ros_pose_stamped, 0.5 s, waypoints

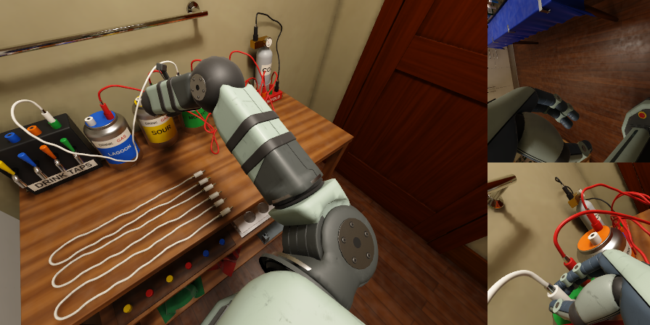R 704 -443 229, 96 -26 -13, -28 -94 -20, 10, tips 11 25 104, 19 47 106, 6 49 105, -8 36 46. L 127 452 243, -6 -59 -81, 76 -55 35, 27, tips 13 -20 104, 20 -59 105, 5 -59 106, -8 -34 55. Base. Head -51 50. Camera 101 -59 583, 41 -50 -77, -77 -64 0
right_pose: {position: {x: 0.7036, y: -0.4430, z: 0.2291}, orientation: {x: 0.731, y: -0.173, z: 0.660, w: 0.020}}
right_gripper: {position: 0.0100}
right_thumb: {thumb_x: 0.0110, thumb_y: 0.0254, thumb_z: 0.1044}
right_index: {index_x: 0.0186, index_y: 0.0468, index_z: 0.1061}
right_middle: {middle_x: 0.0062, middle_y: 0.0492, middle_z: 0.1054}
right_ring: {ring_x: -0.0083, ring_y: 0.0363, ring_z: 0.0464}
left_pose: {position: {x: 0.1266, y: 0.4516, z: 0.2426}, orientation: {x: 0.868, y: 0.388, z: -0.154, w: 0.269}}
left_gripper: {position: 0.0268}
left_thumb: {thumb_x: 0.0128, thumb_y: -0.0197, thumb_z: 0.1039}
left_index: {index_x: 0.0198, index_y: -0.0590, index_z: 0.1051}
left_middle: {middle_x: 0.0051, middle_y: -0.0592, middle_z: 0.1057}
left_ring: {ring_x: -0.0081, ring_y: -0.0338, ring_z: 0.0554}
base: {forward: 0.0000, left: 0.0000, turn_left: 0.000}
head: {pan: -0.882, tilt: 0.872}

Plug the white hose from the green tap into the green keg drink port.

right_pose: {position: {x: 0.7040, y: -0.4427, z: 0.2295}, orientation: {x: 0.734, y: -0.174, z: 0.656, w: 0.018}}
right_gripper: {position: 0.0238}
right_thumb: {thumb_x: 0.0125, thumb_y: 0.0202, thumb_z: 0.1044}
right_index: {index_x: 0.0203, index_y: 0.0585, index_z: 0.1050}
right_middle: {middle_x: 0.0062, middle_y: 0.0573, middle_z: 0.1055}
right_ring: {ring_x: -0.0082, ring_y: 0.0341, ring_z: 0.0534}
left_pose: {position: {x: 0.1276, y: 0.4511, z: 0.2429}, orientation: {x: 0.868, y: 0.388, z: -0.155, w: 0.269}}
left_gripper: {position: 0.0270}
left_thumb: {thumb_x: 0.0122, thumb_y: -0.0187, thumb_z: 0.1037}
left_index: {index_x: 0.0198, index_y: -0.0589, index_z: 0.1052}
left_middle: {middle_x: 0.0056, middle_y: -0.0599, middle_z: 0.1050}
left_ring: {ring_x: -0.0081, ring_y: -0.0338, ring_z: 0.0555}
